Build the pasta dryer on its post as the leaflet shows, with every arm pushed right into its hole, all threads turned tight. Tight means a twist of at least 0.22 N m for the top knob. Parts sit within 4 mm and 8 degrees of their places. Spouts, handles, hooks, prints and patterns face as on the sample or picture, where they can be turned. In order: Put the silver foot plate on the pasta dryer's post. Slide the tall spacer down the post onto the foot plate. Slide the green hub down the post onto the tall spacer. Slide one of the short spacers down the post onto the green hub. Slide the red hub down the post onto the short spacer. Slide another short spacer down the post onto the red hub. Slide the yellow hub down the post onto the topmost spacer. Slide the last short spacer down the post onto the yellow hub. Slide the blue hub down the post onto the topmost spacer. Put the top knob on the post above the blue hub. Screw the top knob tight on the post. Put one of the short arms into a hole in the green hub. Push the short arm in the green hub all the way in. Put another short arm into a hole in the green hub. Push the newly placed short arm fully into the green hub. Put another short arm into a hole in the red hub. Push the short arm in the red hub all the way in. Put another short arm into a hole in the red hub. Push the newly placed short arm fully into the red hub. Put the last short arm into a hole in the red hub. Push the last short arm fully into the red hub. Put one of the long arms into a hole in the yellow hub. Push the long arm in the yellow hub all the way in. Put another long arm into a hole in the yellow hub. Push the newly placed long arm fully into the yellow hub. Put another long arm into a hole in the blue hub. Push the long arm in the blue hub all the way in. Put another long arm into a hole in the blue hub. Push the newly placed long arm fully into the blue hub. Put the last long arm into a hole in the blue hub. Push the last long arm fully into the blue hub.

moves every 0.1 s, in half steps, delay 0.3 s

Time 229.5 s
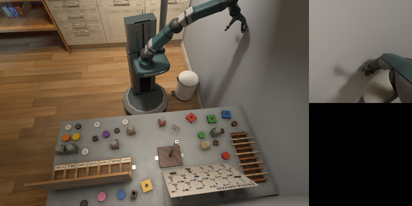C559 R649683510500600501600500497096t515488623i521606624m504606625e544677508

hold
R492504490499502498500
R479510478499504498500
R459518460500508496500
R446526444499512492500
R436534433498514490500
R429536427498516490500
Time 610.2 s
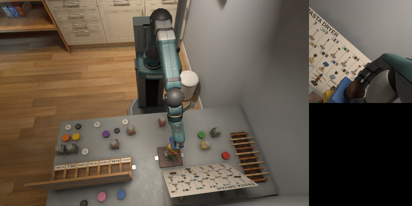C559 R533692311506600500508499400027t508524623i522568625m503565624e511613422

R500504500502508495500
R500504500501504497500
Rt519532488m501491497
hold
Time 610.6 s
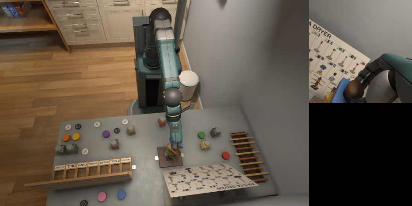C559 R532692311513599499498500400026t508525623i522567625m503564624e510612423

R502500499500500500500
hold
Rt520532488i498478492
hold
Rt517528491i499481494m500493498
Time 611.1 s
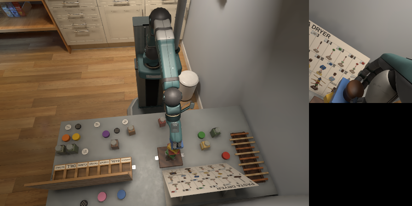C559 R532692311514599499497500400026t509525623i522568625m504564624e510612423

Rt508512498i500492498m500497499
Rt499500500i501501500m500501500
Rt499497500i500503500m500503500
Rt500496500i500505500m500505500
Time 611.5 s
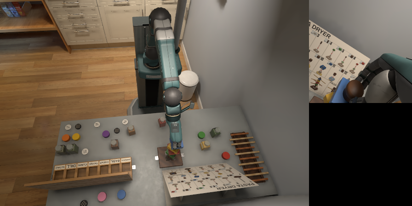C559 R532692311514599499497500400026t510525623i521568625m504564625e510612423

Rt504490500i500512500m501513500
Rt506490500i500509500m501513500
Rt505495500i499504500m501508500
R498500501
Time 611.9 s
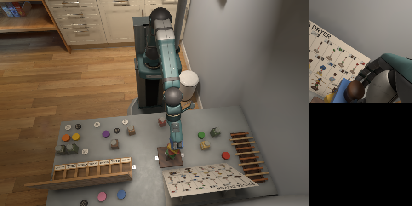C559 R533692311514599499497500400033t508521623i522571625m503568625e510612423

R497502499500494504500t502502501m500499500
R499502498500484511500
R504502499499472520500
R506500500497462527500
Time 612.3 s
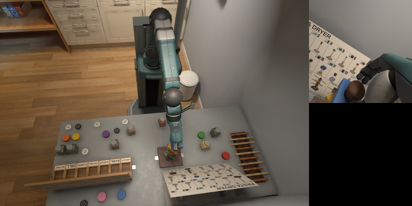C559 R533692311514599499497500400050t514514624i521579625m504579625e510612423

R507498502494456530500
R508498503493454531500
R508500503490456530500
R508500503487458528500
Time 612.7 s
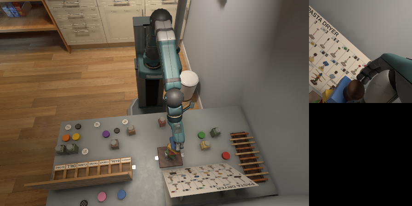C559 R533693311501600500514500401048t515515624i521578625m504579625e511613422

R505500502488466524500
R503502503492474518500
R501502502495486510500
hold
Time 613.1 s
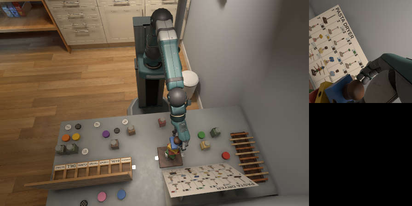C559 R533692311481598490544499410048t515515625i521578625m504579625e512613423

hold
Rt500503500i500497500m500497500
R501500502t500505500i500495500m500496500
Rm500496500
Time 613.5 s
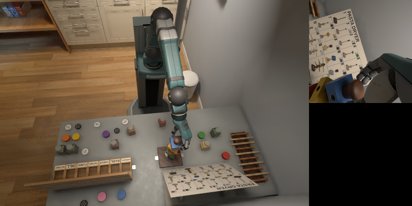C559 R533692311474595483555500416048t515515625i521578625m504579625e512612424

Rt500504500i500495500m500496500
R500498500t500504500i500496500m500496500
Rt500504500i500496500m500496500
Rt500500499i500496500m500496500
Ri500501500m500496500
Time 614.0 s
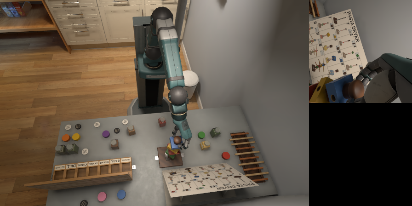C559 R533693311474595483555500416040t515519625i521574625m504575625e512612424

R499500498503504497500t500499500m500496501
R499500498503510492500m500496500
R497500499506516489500m500495500
R497500499508520486500t501511498i500492499m500497499
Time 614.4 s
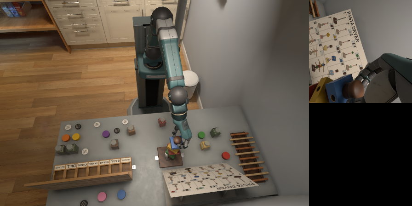C559 R533692311474595483555500416034t515520624i521571626m504569625e512612424

R497500499508520486500t502520495i500487497m500495497
R497500499506518489500t501516497i500490498m500496498
R497500499505516490500t502518496i500490498m500494498
R497500499504518488500t503521495i499487497m500493498
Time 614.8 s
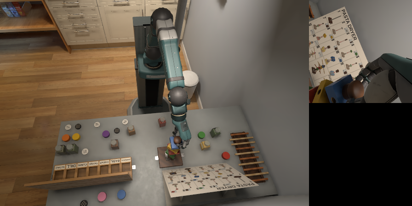C559 R533692311480597489546500411033t515521624i521571625m504566626e512612423

R496500500504520488500t505524493i499485496m500492497
R495500498506520487500t506527491i499483494m501491496
R496500500504518488500t507530490i499481494m501490496
R496500500502518489500t508532489i498480493m501489496
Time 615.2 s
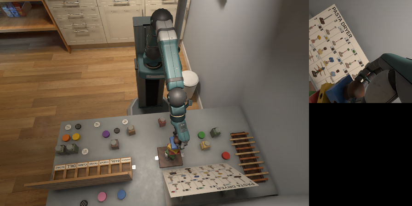C559 R533692311487599495535500406030t513523624i522569625m504566625e512613422

R496500500502518489500t510532489
R496500500503520486500
R496500500503520486500
R494502500501520487500t513532488
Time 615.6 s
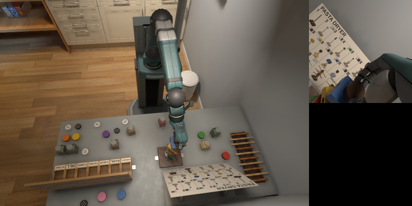C559 R533692311495600499524500403028t511524624i522568625m504566624e511613422

R494502500501520487500
R494502500503522486500t515532488m500489496
R494502500501518487500
R496502500501514491500t517532488
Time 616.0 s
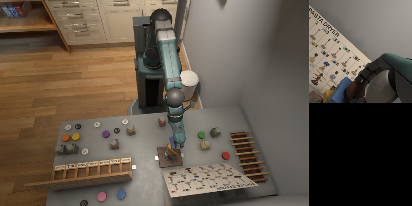C559 R533692311505600500510500400028t508524623i521567625m505566624e511613422

hold
R497502499501504497500t518531488
hold
hold
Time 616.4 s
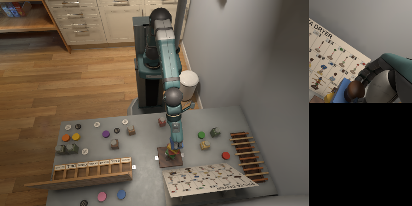C559 R533692311513599500498500400027t508525623i521568625m504566624e511612423

R502500499500500500500t518532488
hold
hold
Rt519532488
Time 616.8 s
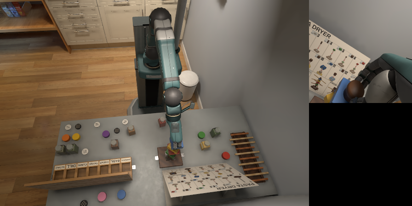C559 R533692311514599500497500400027t509525623i521568625m504565624e510612423

Rt516528490i499483494m500492497
Rt508512498i499493498m500497499
Rt500499500i500501500m500501500
Rt500497500i500503500m500503500
Rt501496500i500504500m500504500
Rt503490500i500511500m500511500
Rt505490500i500509500m501512500
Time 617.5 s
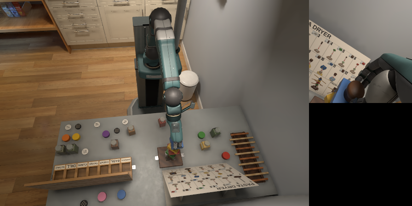C559 R533692311514599500497500400030t509523623i521569625m504567625e510612423

R496500500t505495501i500504501m500507501
Rt503500501
R500500500500494504500i500499500
R502502499500484511500t501502500m500499500
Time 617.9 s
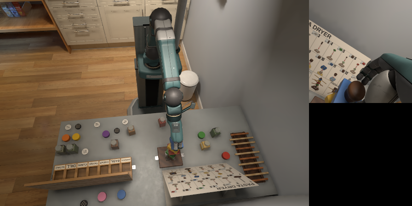C559 R533692311514599500497500400050t512514623i521579625m504579625e511612423

R504502499499472520500
R504502500497462527500
R507500502494456530500
R508498503493456531500
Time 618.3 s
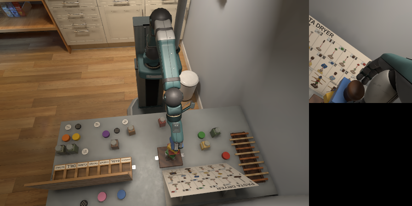C559 R533692311508600500504500400048t515515624i521578625m504579626e511613423

R508498503490456530500
R506500504487458528500
R505500502488466524500
R503502503492476518500
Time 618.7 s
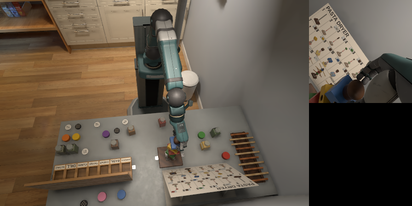C559 R533692311488599495534500406048t515516624i521578625m504578625e511613422

R503502501495486510500
hold
hold
Rt500503500i500497500m500496500
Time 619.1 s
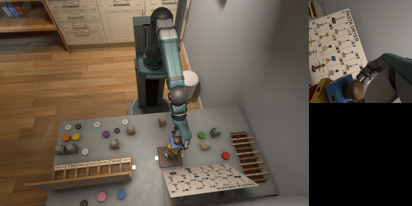C559 R533692311475595484554500416048t515516624i521578625m504578625e512612424

Rt500505500i500495500m500495500
R498498501m500495500
Rt500504500i500496500m500495500
Rt500503500i500496500m500495500
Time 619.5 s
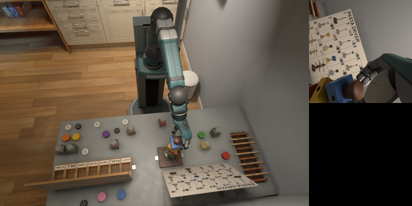C559 R534692311474595483555500416045t515517624i521577625m504576625e512612424

Rt500503500i500496500m500495500
Rt500504500i500496500m500495500
Rt500499500i500501500m500495500
R499500498502506495500m500494500
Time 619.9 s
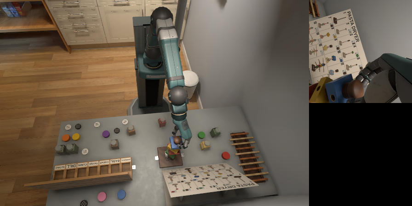C559 R533692311474595483555500416035t515521624i521572625m504570625e512612424

R499500498505512492500t501507499i500495499m500498499
R497500499508518488500t502521495i499487497m500495497
R497500499508520486500t502523494i499486497m501495497
R497500499507522484500t503524493i499486496m501493497
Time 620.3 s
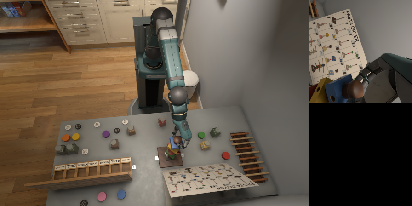C559 R533692311475596484554500416034t515520624i521572625m504566626e512612424

R497500497505520485500t504526492i499484496m501492497
R497500497506520487500t506529491i499482495m500491497
R495500498506518487500t508532489i499481494m500490496
R495502498506520487500t509534488i499480493m500489496
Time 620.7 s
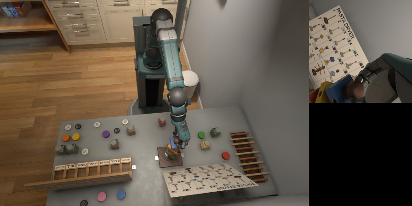C559 R533692311484598493540500408029t512523624i521569625m504566625e512613423

R493502498503522486500
R495502498503522486500t511534487
R496502500503522486500
R496502500503520486500
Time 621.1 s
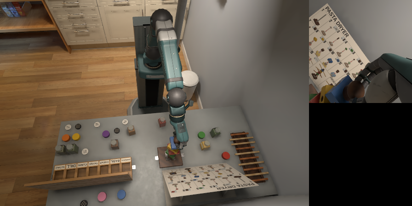C559 R533692311492600498527500404028t510524624i521568625m504565624e512613422

R496502500503520486500
R496502500502522484500t514533488
R496502500502524484500
R496504500501522485500t517533488
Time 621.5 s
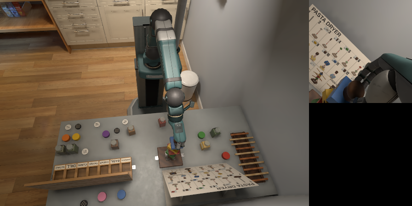C559 R533692311502600500514500401026t508525623i522568625m503565624e511613422

R496504500500516489500
R497504499502510493500
Rt518532487i498480493
R502504499
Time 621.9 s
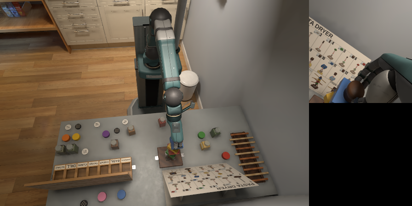C559 R533692311512599499499500400026t507526623i522568625m503565624e511612423

Rt519533487m501492497
R502500499500500500500
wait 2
R504502499t519533487
Rt516529490i499482495m500493498
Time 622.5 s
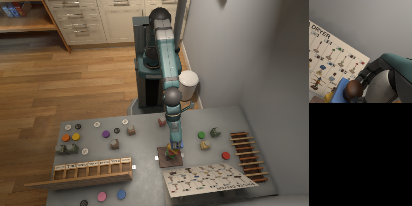C559 R532692311514599500497500400025t509526623i521568625m504564624e510612423

Rt508512497i499492498m500497499
Rt500499500i500501500m500501500
Rt500497500i500503500m500503500
Rt501496500i500505500m500505500
Rt504489500i500512500m501513500
R497500499t507489500i500509500m501514500
Rt506493501i500504501m501509501
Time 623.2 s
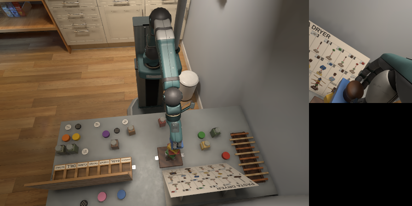C559 R533692311514599500496500400029t508523623i521570625m503566625e510612423

Rt503499501m500502501
R500502500500492504500t501502501i500499500
R503504501498484511500
R504504500499472520500
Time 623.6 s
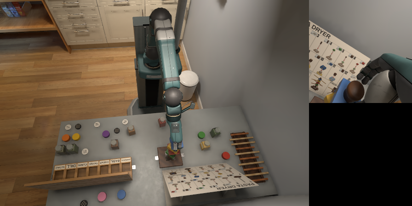C559 R533692311514599500496500400052t514513624i521580625m504580625e510612423

R506502500497462527500t500501500
R506500500494456530500
R508500503493454531500
R508500503490456530500
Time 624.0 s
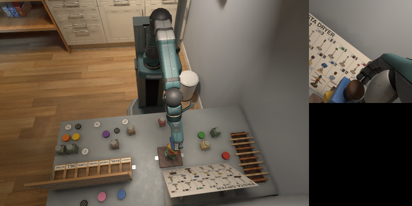C559 R533692311506600500507500400049t515515625i521578625m504579626e511613422

R508500503487458528500
R505500502488466524500
R503500503492474518500
R501500502495486510500
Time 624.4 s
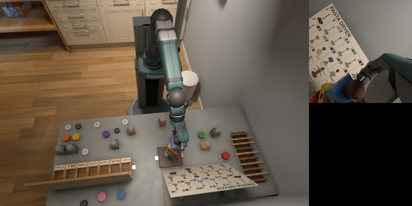C559 R533693311485599494538500407049t515515624i521579625m504579626e512613422

hold
hold
R501502502t500504500i500497500m500496500
Rt500505500i500495500m500494500
